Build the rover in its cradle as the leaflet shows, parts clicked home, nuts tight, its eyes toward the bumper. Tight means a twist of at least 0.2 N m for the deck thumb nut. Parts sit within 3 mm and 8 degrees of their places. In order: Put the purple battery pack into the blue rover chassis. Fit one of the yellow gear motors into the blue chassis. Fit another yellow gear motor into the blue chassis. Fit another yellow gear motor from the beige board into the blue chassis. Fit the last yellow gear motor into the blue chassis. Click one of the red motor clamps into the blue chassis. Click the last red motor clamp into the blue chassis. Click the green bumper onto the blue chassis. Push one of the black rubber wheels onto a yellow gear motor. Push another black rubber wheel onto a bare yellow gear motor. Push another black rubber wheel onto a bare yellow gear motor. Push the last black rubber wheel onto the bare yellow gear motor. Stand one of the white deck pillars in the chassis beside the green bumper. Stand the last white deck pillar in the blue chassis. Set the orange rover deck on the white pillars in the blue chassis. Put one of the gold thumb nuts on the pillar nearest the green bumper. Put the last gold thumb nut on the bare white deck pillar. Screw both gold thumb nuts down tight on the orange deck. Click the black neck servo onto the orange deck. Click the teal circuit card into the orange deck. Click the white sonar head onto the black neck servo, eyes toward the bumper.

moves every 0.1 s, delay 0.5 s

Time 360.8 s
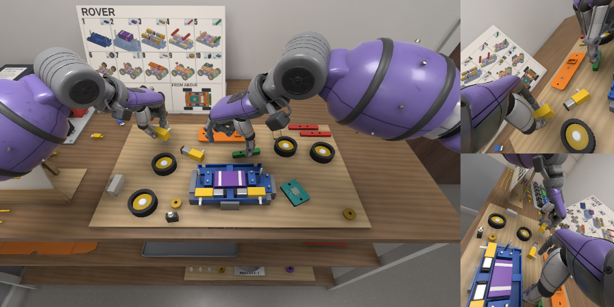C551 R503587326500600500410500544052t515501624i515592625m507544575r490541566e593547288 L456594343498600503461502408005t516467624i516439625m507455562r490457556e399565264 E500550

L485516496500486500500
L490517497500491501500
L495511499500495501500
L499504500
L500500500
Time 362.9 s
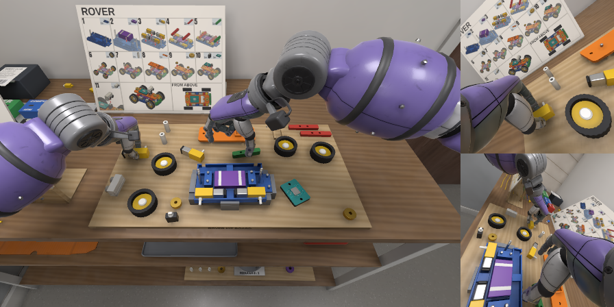C550 R503586327499600498410500545052t515501624i515592625m507544575r490541566e592547288 L442607339497600501507501400005t515467624i517440625m507455562r490457556e396569257 E500550

R500482507483505508500 L500498500t500506499i499495499m500501502r500501502
R501482506483505508500 L500496500t500506500m500501505r500501505
R501482506483505508500 L500494500500500499500t499504500m500503506r500501505
R501483506483505507500 L500491501m500502507r500501505
R500483506483505507500 L500489501499499499500m500500506r500501505
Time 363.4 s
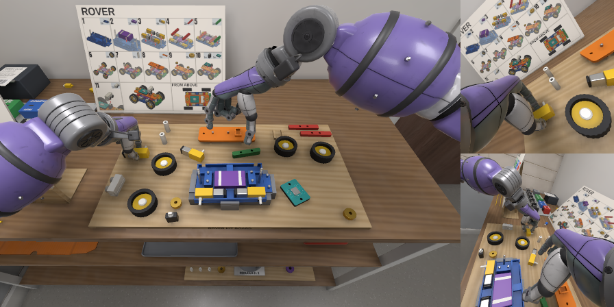C551 R502577329485594470414503551052t515501624i515592625m507544575r490541566e590546290 L442607339497600501507501400009t516470624i516436626m507455562r490457556e396569257 E500550

R500483505484505507500 L500488500499499498500t500501500i500499500r500501504
R501483505483505508500 L500490500m500499503r500501503
R500483505483505508500 L499492500r500501502
R500484505483505507500 L499495501
R500484505483505507500
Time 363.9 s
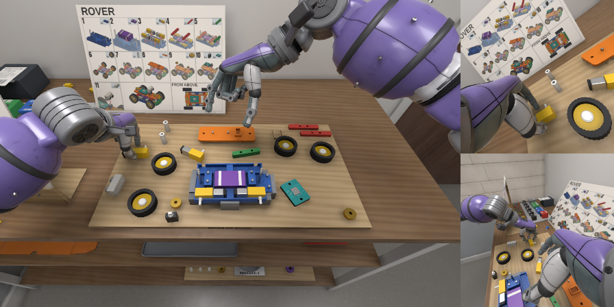C551 R502567331469578445418508557052t515501624i515592625m507544575r490541566e586545292 L442603339498600501508501400016t515475624i515432625m507458571r490459563e396568257 E500550

R500484505483505508500
R501484504483505508500
R501483504483505508500e498500501 Lm499500501
R500483504483504507500
R500484504483504507500
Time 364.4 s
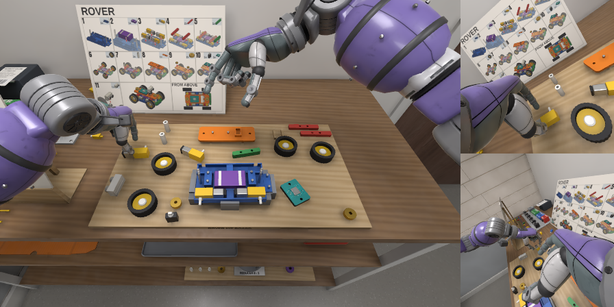C551 R501558333456556430422515561052t515501624i515592625m507544575r490541566e583546293 L442600339500600500508500400017t515476624i515431625m507457573r490460566e396567258 E500550

R500485503483505508500
R500484504483505508500
R500485504483505508500
R499488505483505507500
R499492506484505507500
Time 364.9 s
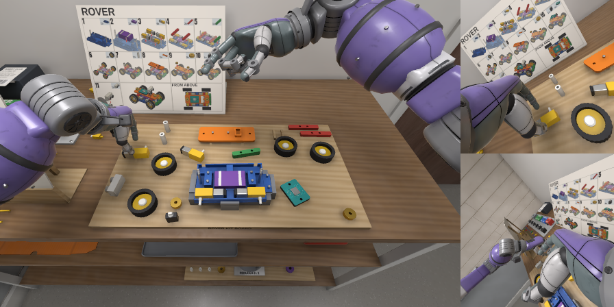C550 R501548335444526421425523561052t515501624i515592625m507544575r490541566e581547294 L442600339500600500508500400017t515476624i516431625m506457574r490460566e396567258 E500550

R499498507486504507500e496515497
R498503507489504505500e495515497
R499505504494502503500
R499502501
hold
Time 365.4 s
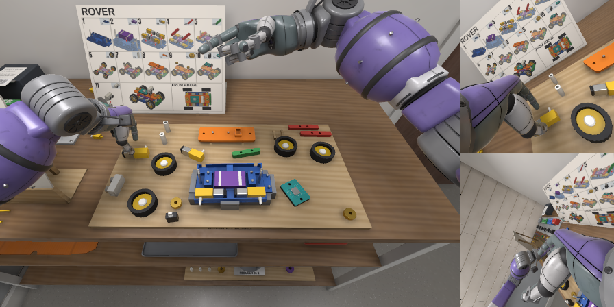C550 R500539338435491424426533559052t515501624i515592625m507544575r490541566e581552293 L442600339500600500508500400017t515476624i516431625m506457574r490460566e396567258 E500550

hold
L501507499
L501515499500501500500t500498500i499501500
L501518500t500495500i499503500
L500515500
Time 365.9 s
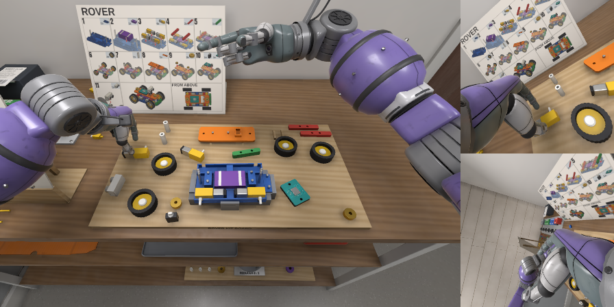C550 R500540340434480428426535558052t515501624i515592625m507544575r490541566e579556292 L442600339500600500508500400017t515476624i516431625m506457574r490460566e396567258 E500550

L500509500t500496500i500504500
Lt500496500i500504500
Li500504500
Lt500497500i500504500
Lt500496500i500504500
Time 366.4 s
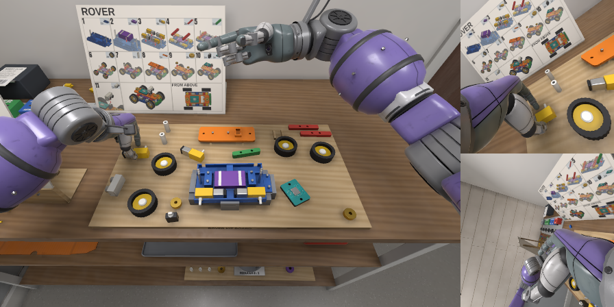C551 R500540340434480428427535558052t515501624i515592625m507544575r490541566e579556292 L442606339500600500507500400013t515472624i515432625m506457574r490460566e396569257 E500550

Lt500496500i500501500
R498500501 L500498500t501491497i502509497m500500499r500500499
R486502503 L501490500500503501500t502482493i503519493m500500497r500500497
R473504504 L503481499500507503500t503474488i505527488
R469505500 L505480498499512505500m500500497r500500497
R474506497 L507482498499516507500i505526489m500500497r500500497
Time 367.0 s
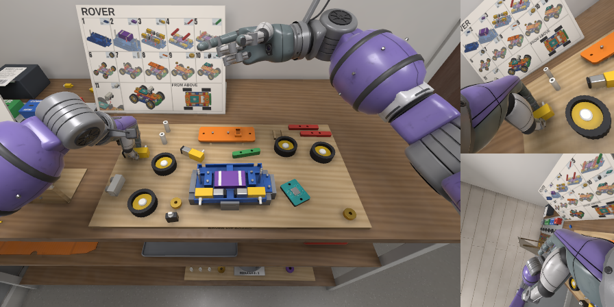C551 R500540340434480428427535558052t515501624i515592625m507544575r490541566e579556292 L442607339500600500507500400006t515468625i515436626m506457574r490460566e396569256 E500550

R486505497 L509485498499518508500t503475490m500500497
L509486497499518509500m500500497r500500497
L509486497499518509500e499488509
L508485497499518508500m500500497r500499497
L508485497500518508500
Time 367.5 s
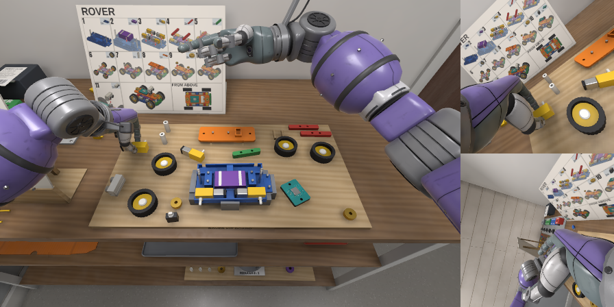C551 R489542340434480428426535558052t515501624i515592625m507544575r490541566e572557294 L444600338493600500492499400003t516466623i515438625m506456571r490460562e396566259 E500550

L508486497501518508500m500500497r500499498
L508485497502517508500
L507485496502517508500m500499497r500499498
L507485496504517508500
L506485497505517508500
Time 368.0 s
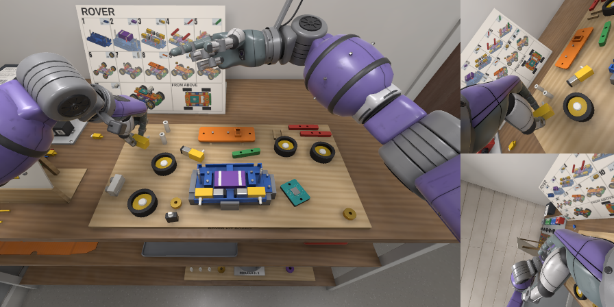C551 R487542340434480428426535558052t515501624i515592625m507544575r490541566e571557294 L448592337478597504460495409004t516466624i515438625m506456566r490459558e395560263 E500550

L506485496506517508500
L505486496506517508500
L505486496506517508500
L505486497506516508500
L505485497506517508500
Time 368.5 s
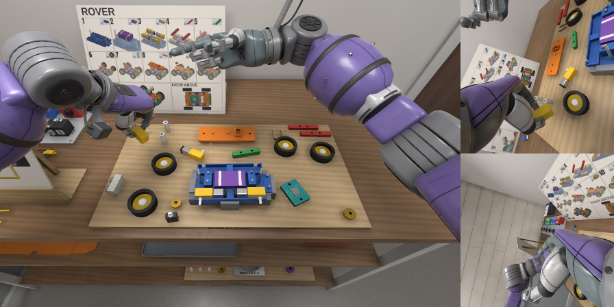C551 R488542340434480428426535558052t515501624i515592625m507544575r490541566e571557294 L451584336467592519435491425004t516466624i515438625m506455563r490458556e395557265 E500550

L505485496506517508500
L504486496506517508500
L505486497506517508500
L505486497506517508500
L504485497506517508500
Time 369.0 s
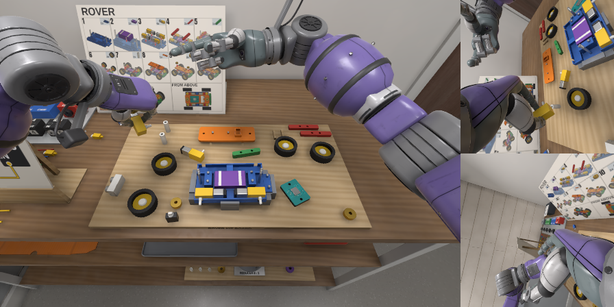C551 R488542340434480428427535558052t515501624i515592625m507544575r490541566e571557294 L454576335462584540416487447004t516466624i515438625m506455563r490458556e393553264 E500550

L504485496506517508500
L504487497506515508500
L502492498504510505500
hold
L500499500
